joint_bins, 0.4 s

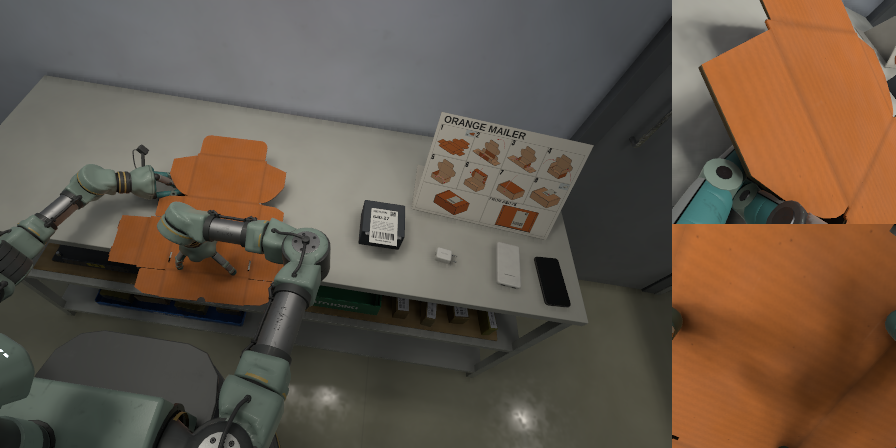R joints 83 13 -95 99 -142 101 53, 501 4 820, 22 0 -98, -97 -6 -22, 142, tips 0 -81 147, 69 41 147, -70 40 147. L joints 56 30 -53 55 -76 52 -105, 712 136 837, 48 -79 -38, -11 -48 87, 31, tips 0 -35 129, 13 -12 155, -15 -8 155. Torso joints 303. Base. Camera 46 -313 1754, 55 0 -84, 13 -99 9

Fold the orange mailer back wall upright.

133 122 133 97 164 135 95 240 128 127 127 129 128 128 127 129 128 128 129 128 130 128 127 129 53 128 129 129 128 128 128 128 128 128 128 128 128 128
